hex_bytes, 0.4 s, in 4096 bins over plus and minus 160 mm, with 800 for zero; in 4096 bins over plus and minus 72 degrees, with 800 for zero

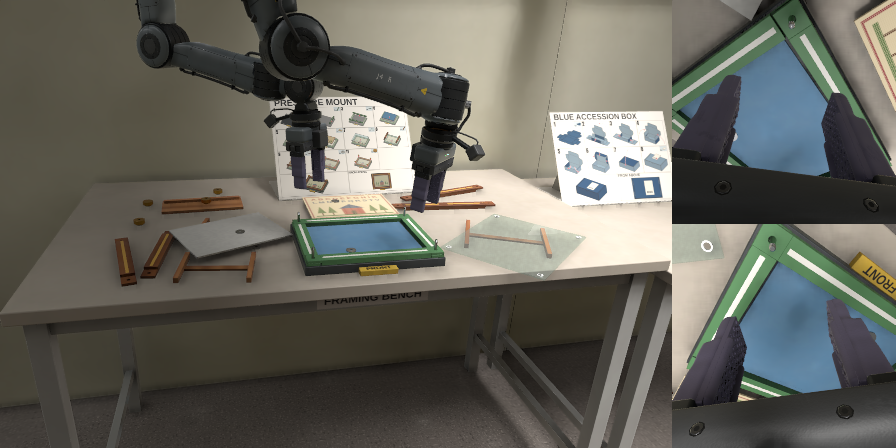R 195 349 1025, -9 99 6, -57 0 -83, 61. L -51 343 1137, 7 100 -4, 54 0 84, 61. Base. Camera 485, 1 37 93, 100 -3 0

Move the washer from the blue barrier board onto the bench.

577A35919819848A3C8DF800800800800800800598800800800
